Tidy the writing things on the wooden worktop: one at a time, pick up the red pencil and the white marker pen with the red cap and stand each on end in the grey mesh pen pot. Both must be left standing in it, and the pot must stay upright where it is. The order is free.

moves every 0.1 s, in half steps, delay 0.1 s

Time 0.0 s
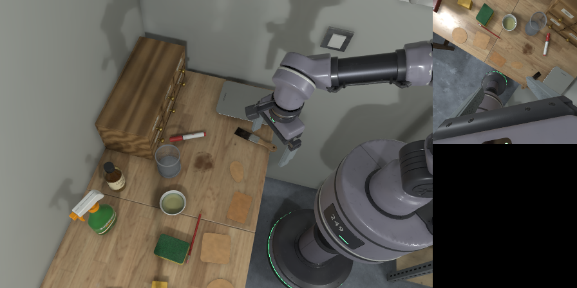C560 R547685359500600500448500586110e622593345

hold
R494508509
R482518522500502500460
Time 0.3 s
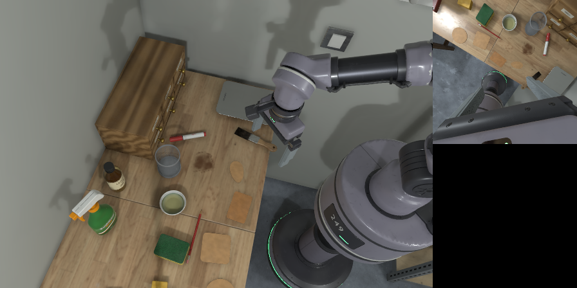C560 R547685359500600500448500586110e622593345

R467532539498504500460
R458548553496508501460
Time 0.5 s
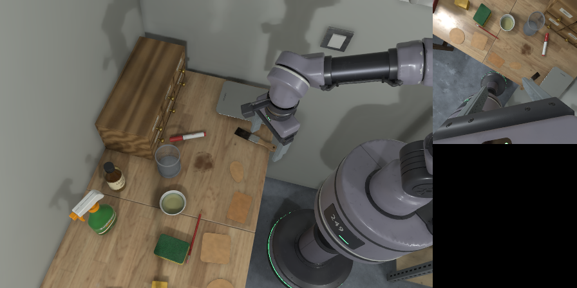C560 R545688362500600500449501586078e619594346

R453556560496510503468
R451558561496508503500
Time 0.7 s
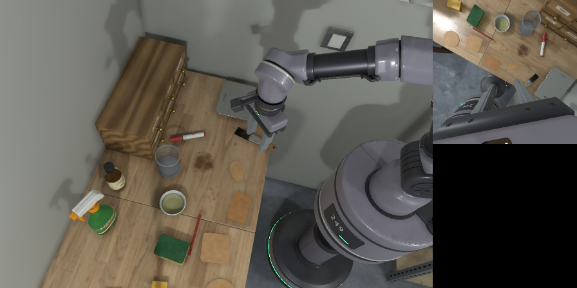C560 R540693368500600498452502588040e613596349

R451558561496508503500
R451560561496510503500
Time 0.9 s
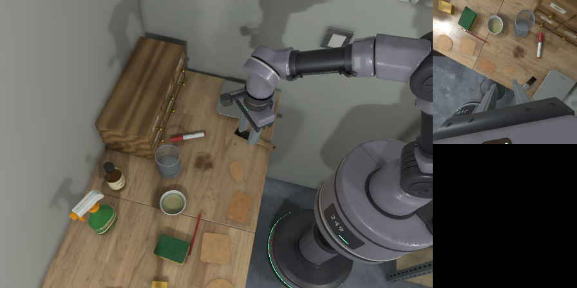C560 R534700375500600496455504589038e606600353

R453560560497510505500
R452562558497508505500
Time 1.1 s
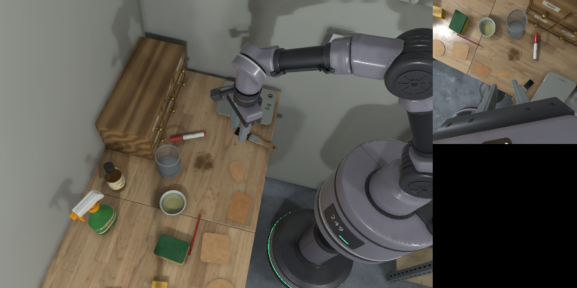C560 R529707382500600494458506591038e599605358

R452562558496508503500
R452564558496508503500
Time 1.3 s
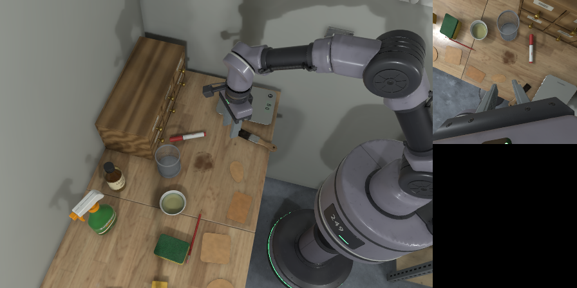C560 R524713388499600492461507592038e592610363

R452566558497508505500
R454566556499510504500
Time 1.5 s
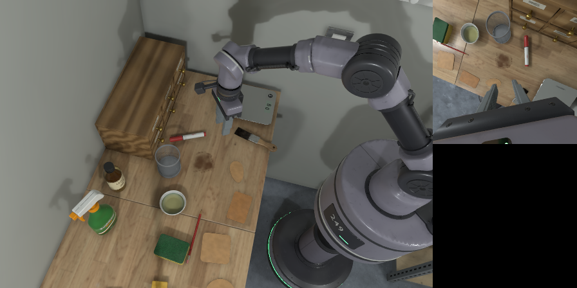C560 R519721395498599490463509593038e586618368

R456568554497510505500
R456570554497510505500
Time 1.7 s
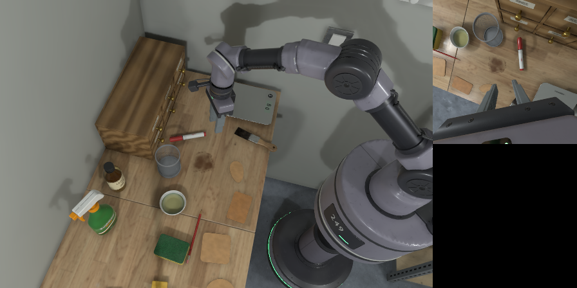C560 R514728401497599489467510594038e581626373

R457572551496512503500
R460574545495514503500
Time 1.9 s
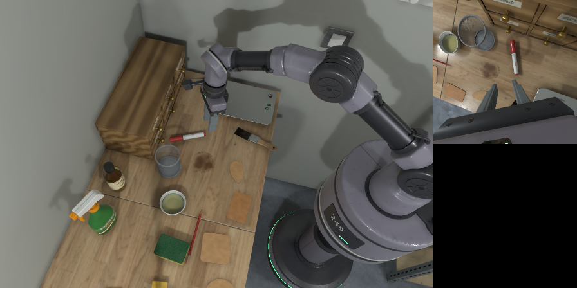C560 R509736406496599487471511595038e577635378

R470564532495512505500
R481548518
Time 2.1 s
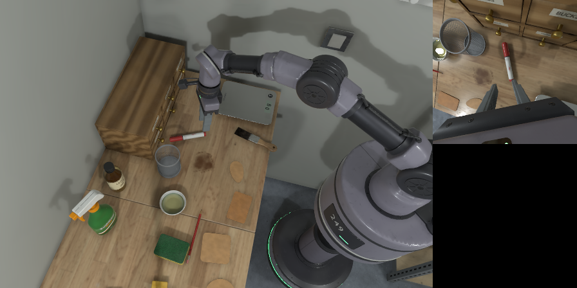C560 R505744411495599485475514596038e573647382

R491528508501504504500
R495512503
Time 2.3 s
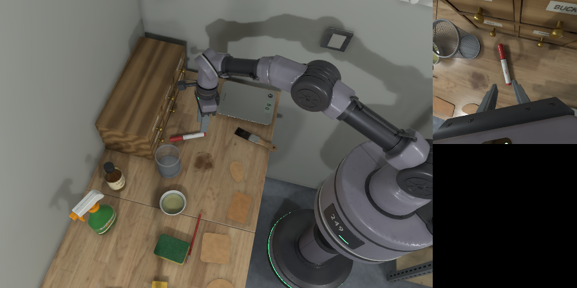C560 R504748412494599484477514596038e572653384

hold
hold
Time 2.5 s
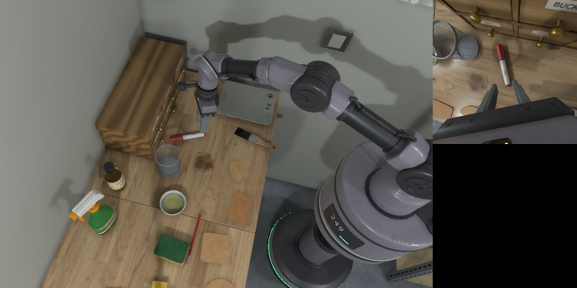C560 R504749413493599484478514597038e572654384

R500502500500500500500
R500516500
R500532500
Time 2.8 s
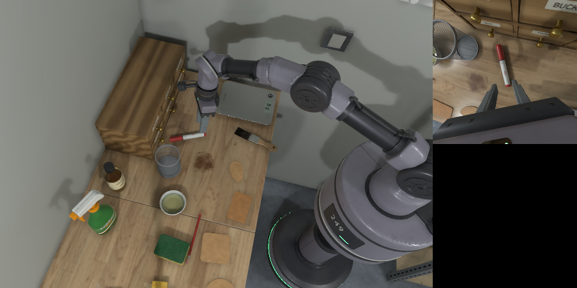C560 R504749413493599484478514597038e572654384

R500540498
R500542498
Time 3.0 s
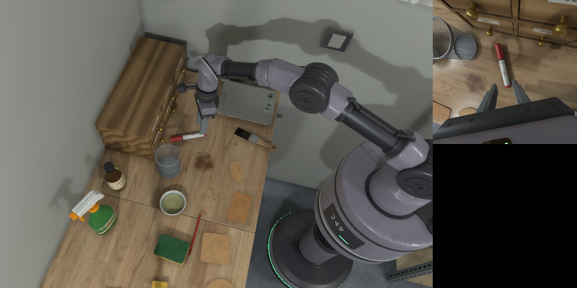C560 R504753413493599484478514596038e572657385

R500538498
R498530500
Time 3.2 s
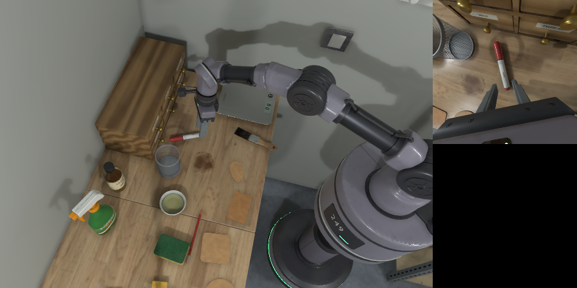C560 R504758412493599484478514596038e571660385

R498520500
R500512500
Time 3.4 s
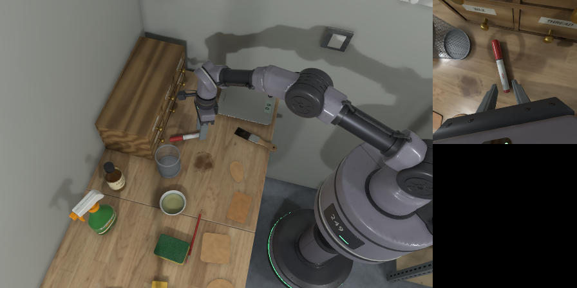C560 R503761412493599484478514596038e570662385

R500508498
hold
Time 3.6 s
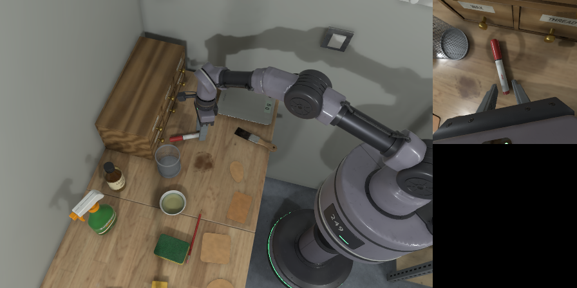C560 R503762412493599484478514596038e570663385

R500500500
hold
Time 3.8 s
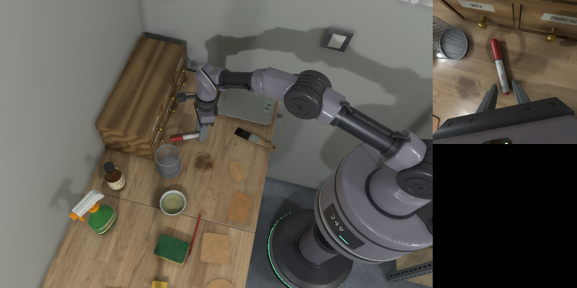C560 R503763412493599484478514596038e570663385

R500500500500500500462
R500500500
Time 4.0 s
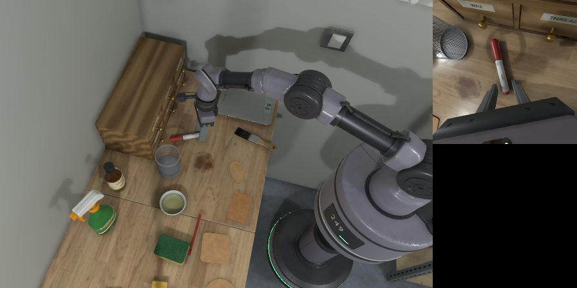C560 R503763412493599484478514597038e570663385

hold
hold
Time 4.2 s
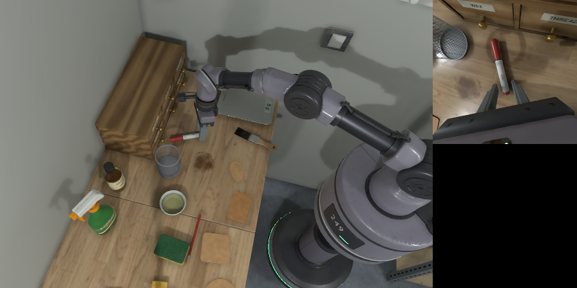C560 R503763412493599484478514596026e570663385

hold
hold
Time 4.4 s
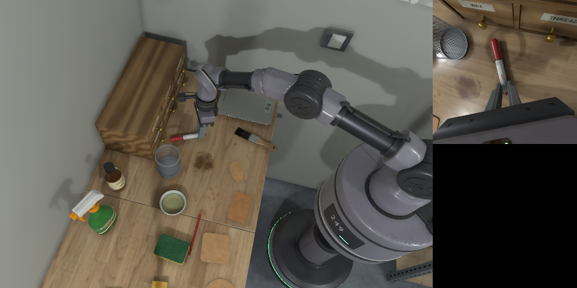C560 R503763412493599484478514596015e570663385

R500496500
R502480500
R505460495
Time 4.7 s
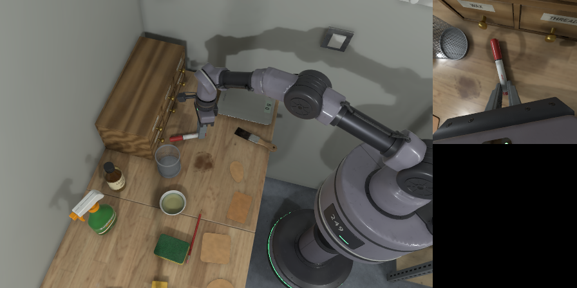C560 R503763412493599484478514597015e570663385

R511440484493508495500
R517430470486518491500
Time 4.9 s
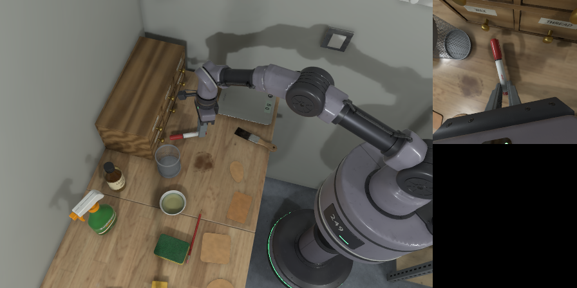C560 R504758412493599485478513597015e571659384

R515440464483524487500
R513452463481526485500
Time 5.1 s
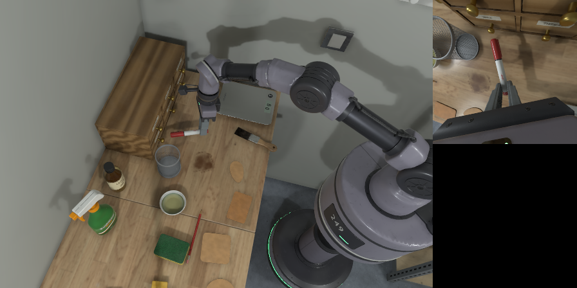C560 R505751409494598481485518597015e572653384

R509458462479528486500
R508460460479528486500
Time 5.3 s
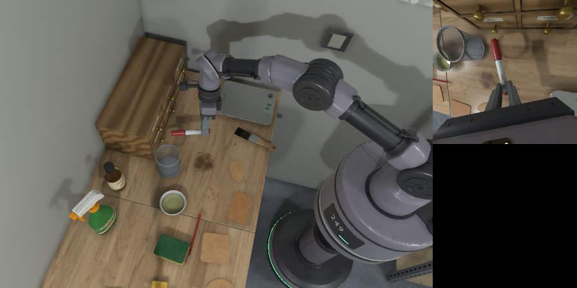C560 R507745405497597475496525597015e573651383

R506460460479528486500
R504462460479528486500
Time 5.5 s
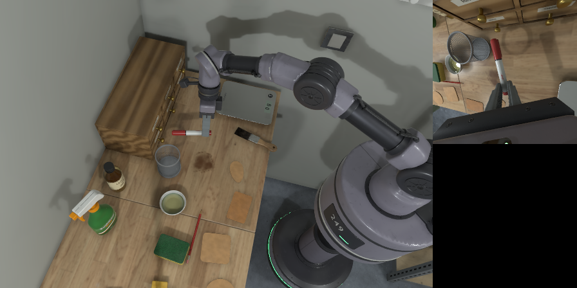C560 R508741400499595468507532594015e573650383

R502462461479528486500
R500462461479528486500
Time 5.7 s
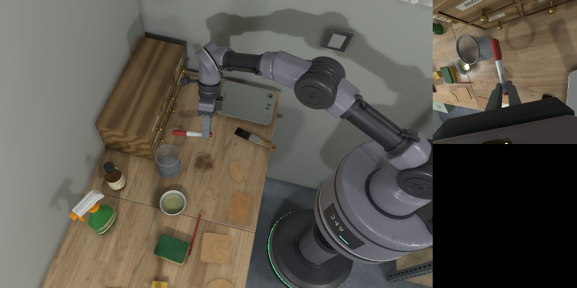C560 R508736396500592461519538590015e573649383

R499464462479530486500
R497464464477530486500
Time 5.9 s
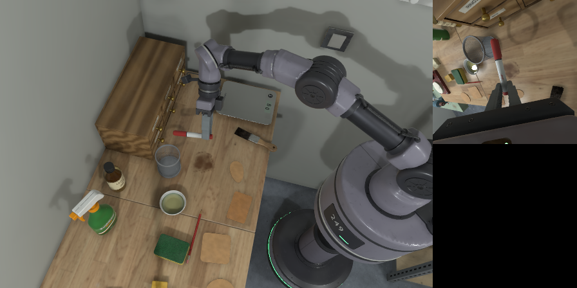C560 R508732392500589454531544584015e573649383

R493464465479528486500
R491464465479528486500
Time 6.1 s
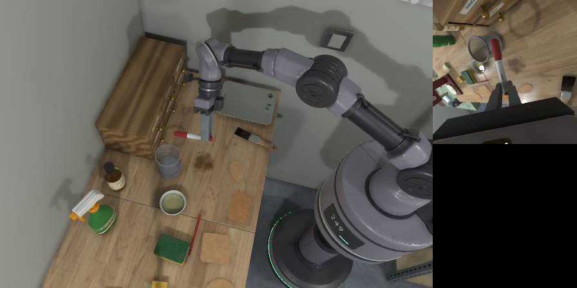C560 R508728388499585447543548576015e574648383

R489466465479528486500
R488468468479528488500
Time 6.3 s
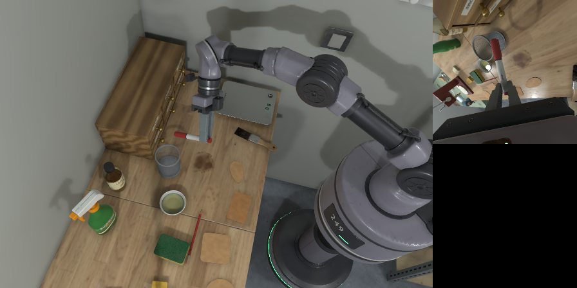C560 R506724384497581441554551567015e574648383

R484470471479528488500
R482470473479528488500
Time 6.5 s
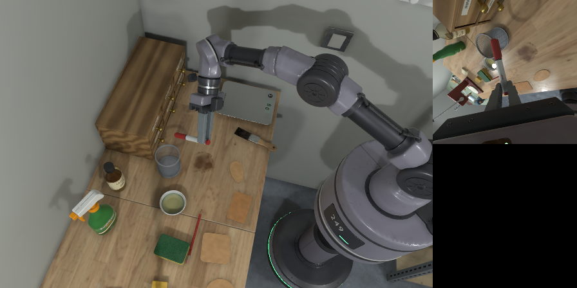C560 R505720380494576436563553557015e574647383

R478472474479528488500
R477474476481528485500
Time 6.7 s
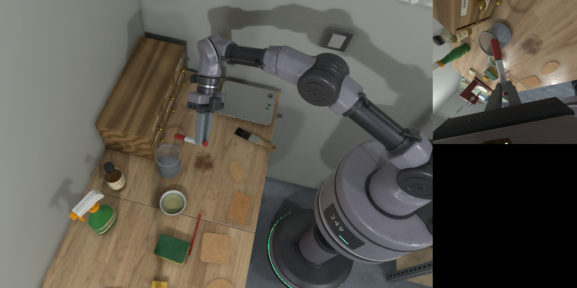C560 R503717377491572431571553545015e574647384

R475476478481528485500
R474476481479528488500
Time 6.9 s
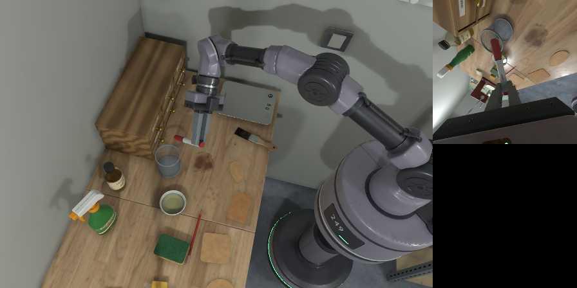C560 R500714374487567427579552533015e574647383

R472478483479528488500
R471480485481528487500
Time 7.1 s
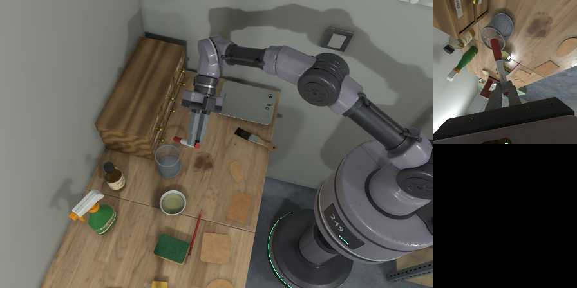C560 R498711372482562424584550521015e574647384

R469482486481530487500
R467482488481530487500
